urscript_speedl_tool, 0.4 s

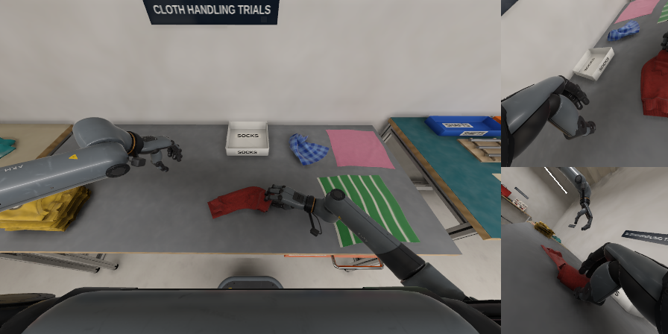R 83 622 310, -65 71 28, -65 -70 28, 28, tips 17 23 123, 25 67 125, 6 69 124, -14 65 121. L -275 446 368, 0 100 1, -45 1 -89, 36, tips 17 -21 123, 26 -73 125, 6 -73 125, -15 -73 121. Base. Head 0 52. Camera 1456, 0 79 62, 100 0 0

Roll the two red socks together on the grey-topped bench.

speedl(in_tool([-0.002, 0.000, 0.012, 0.00, 0.00, 0.00]), a=5) # right
rq_move(216) # right
set_thumb([0.000, 0.011, 0.000]) # right
set_index([-0.002, -0.019, -0.001]) # right
set_middle([0.000, -0.013, 0.000]) # right
set_ring([0.002, -0.019, -0.001]) # right
speedl(in_tool([0.000, 0.000, 0.000, 0.00, 0.00, 0.00]), a=5) # left
rq_move(158) # left
set_thumb([0.000, 0.000, 0.000]) # left
set_index([0.000, 0.000, 0.000]) # left
set_middle([0.000, 0.000, 0.000]) # left
set_ring([0.000, 0.000, 0.000]) # left
set_base([0.000, 0.000, 0.000])
set_head([0.00, 0.00])
